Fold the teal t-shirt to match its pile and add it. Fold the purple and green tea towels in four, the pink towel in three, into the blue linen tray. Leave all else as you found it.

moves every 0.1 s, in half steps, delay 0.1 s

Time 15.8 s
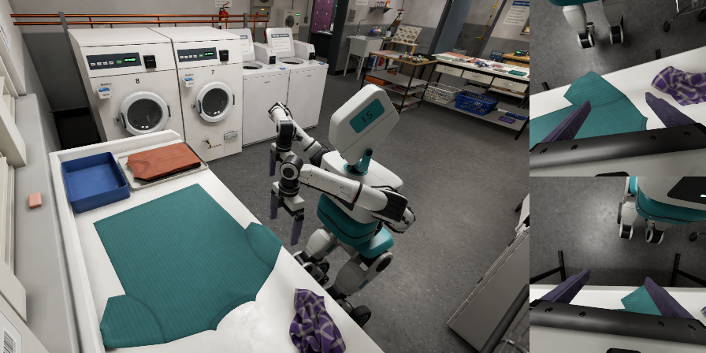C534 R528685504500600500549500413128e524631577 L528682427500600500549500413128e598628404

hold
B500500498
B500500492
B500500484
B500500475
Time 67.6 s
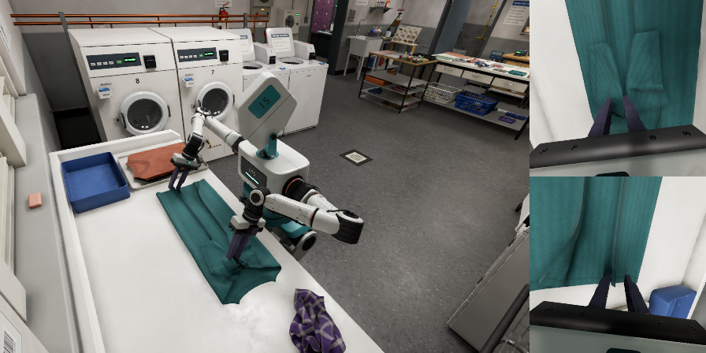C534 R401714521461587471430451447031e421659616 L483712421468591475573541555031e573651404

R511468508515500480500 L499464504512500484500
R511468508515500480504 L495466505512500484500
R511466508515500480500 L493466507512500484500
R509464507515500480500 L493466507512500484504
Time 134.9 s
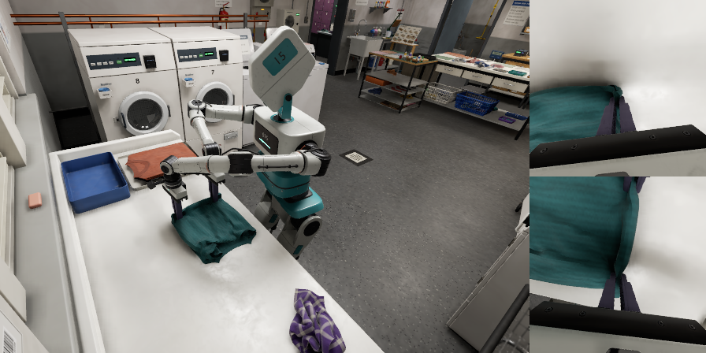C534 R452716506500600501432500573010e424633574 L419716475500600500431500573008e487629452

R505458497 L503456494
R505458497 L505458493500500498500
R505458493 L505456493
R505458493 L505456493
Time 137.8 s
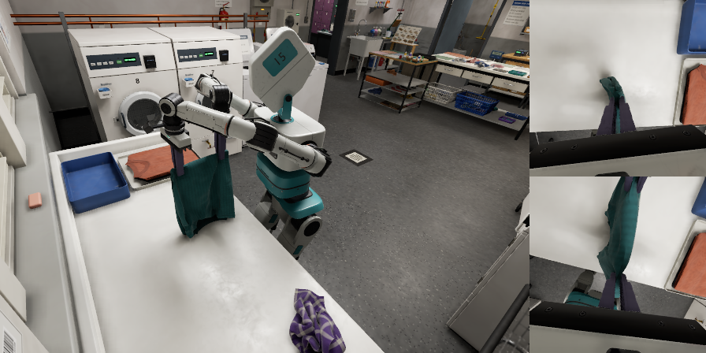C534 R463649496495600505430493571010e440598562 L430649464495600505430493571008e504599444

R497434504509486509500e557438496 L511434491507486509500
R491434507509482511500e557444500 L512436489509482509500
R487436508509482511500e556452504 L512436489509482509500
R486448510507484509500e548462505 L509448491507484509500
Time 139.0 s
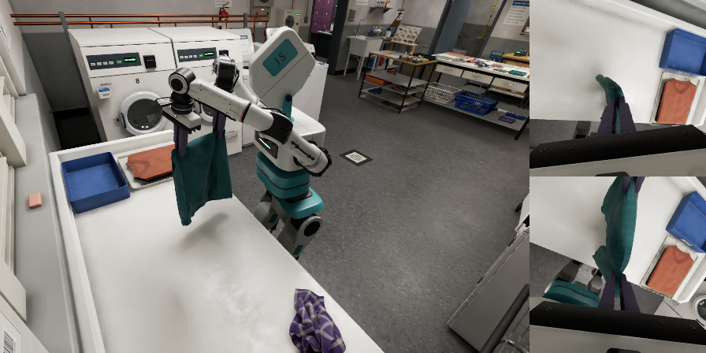C534 R461628498483598512420479556010e460578562 L434628460483598512420479557008e514590441

hold
L500500500500498500500
hold
hold
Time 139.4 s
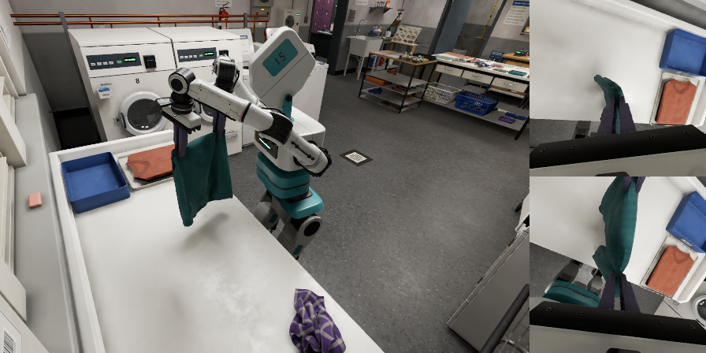C534 R461628498483598512420479556010e460578562 L434628460483598512420479556008e514590442

hold
hold
hold
hold
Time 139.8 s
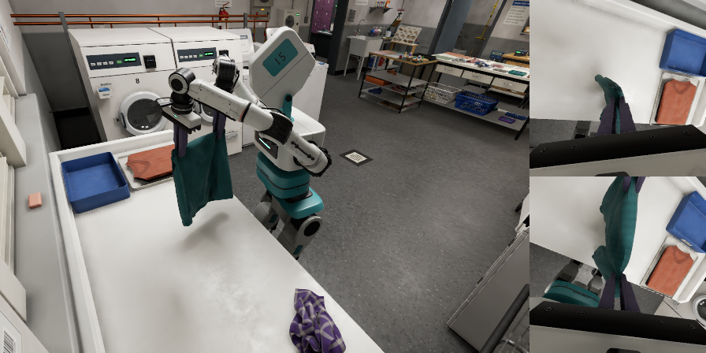C534 R461628498483598512420479556010e460578562 L434628460483598512420479556008e514590442

hold
hold
hold
hold
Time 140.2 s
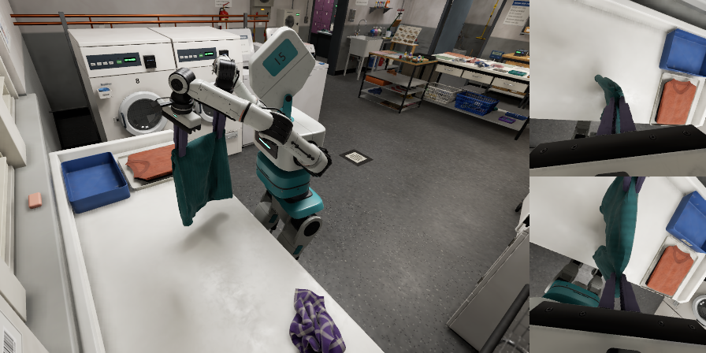C534 R461628498483598512420479556010e460578562 L434628460483598512420479556008e514590442

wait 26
R495498503500494502500 L504496499500496502500
R491496507501488504500 L506494497501490504500
R484492510503482505500e506492513 L511492493503482506500
R480490511503478506500e511486520 L515492492503478506500
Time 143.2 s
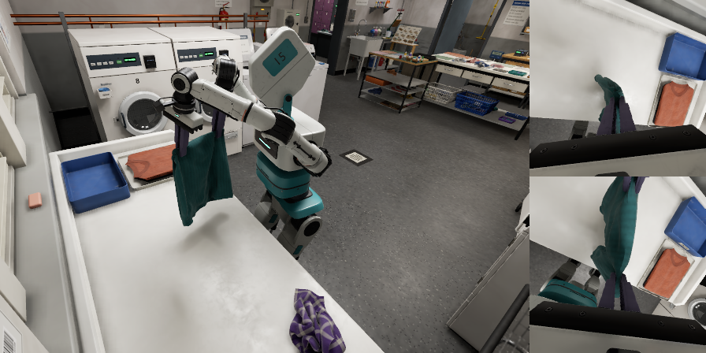C534 R459627499480597512417477551010e460578563 L435627460480597512417477552008e516589440

R480490511503476506500e505490521 L517490492503476506500
R480492511503474508500 L515490492501474506500
R479494509503474508500 L515492492501474506500
R477492509503474506500 L515492494503476506500
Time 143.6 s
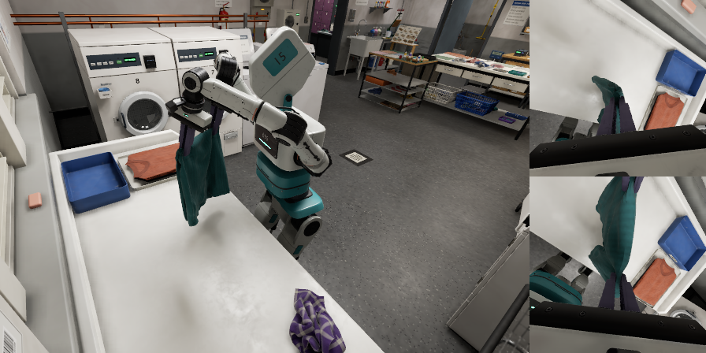C534 R455626501473596509411472535010e461576567 L438625458474596509411472535008e524587436

R477494507503476506500 L515494496503476508500
R477494507503476508500 L514494498503476508500
R479496507503474508500 L514494500503476506500
R479496505503476506500 L514496500503476506500
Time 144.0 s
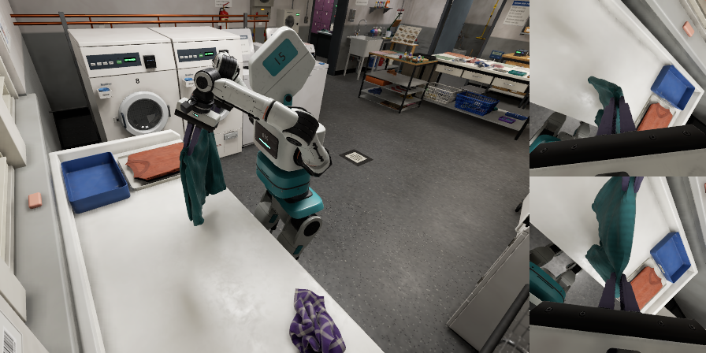C534 R450624503466594505408466517010e459577571 L441624457466594505408466518008e532585433

R477498505501476506500 L512498502501474506500
R477500503501476508500 L512500504501474506500
R477500503499474508500 L511498506499476508500
R478498501499474508500 L511498506497476508500
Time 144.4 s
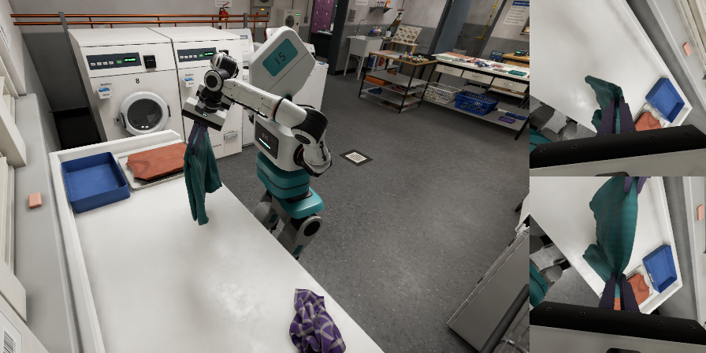C534 R445624504462592501408462502010e456578575 L444624458462592500408462501008e537583433

R476498501499476508500 L511500508499476508500
R474500500499476508500 L513500508499476506500
R476500499499476506500 L513500506499476506500
R476500499497476508500e488510529 L513500506497476508500
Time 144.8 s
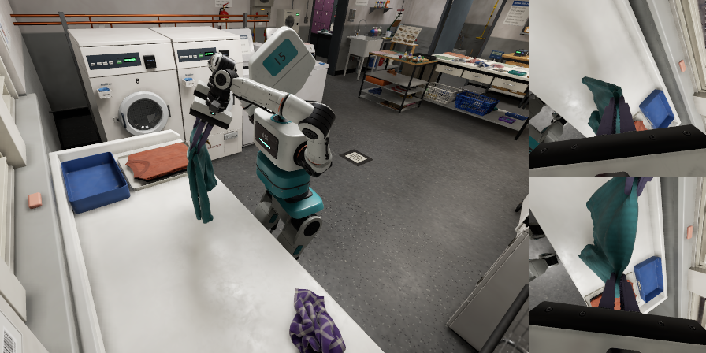C534 R439624504457590491412456483010e452580581 L447624459457590491412456483008e542579435

R474500498497474508500e488510531 L513500508497476508500e511492510
R474498498499474508500 L513498508499476508500e507492509
R473498494499476508500 L511500508499476506500e508488515
R475500494499476508500 L513500506499476506500
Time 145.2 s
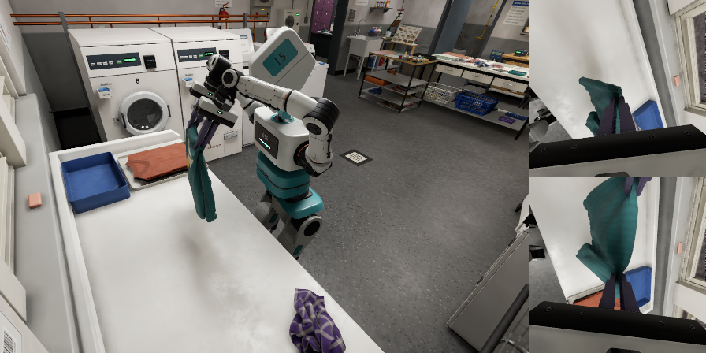C534 R434624503454587481419451468010e449582587 L449624461454587481419450468008e545577437

R478500497499480506500 L511498506497480506500
R484500496497486504500 L507498505497486504500
L504500503500492502500
R498500498500498502500
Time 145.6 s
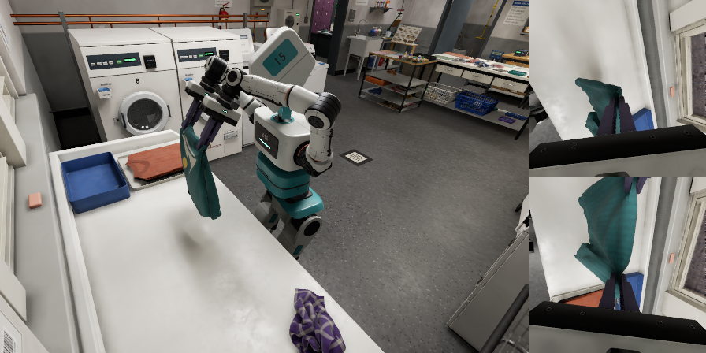C534 R429624502454585474426447459010e446586591 L451624462454585474426447459008e547574441

L502500498
hold
R500500502
hold
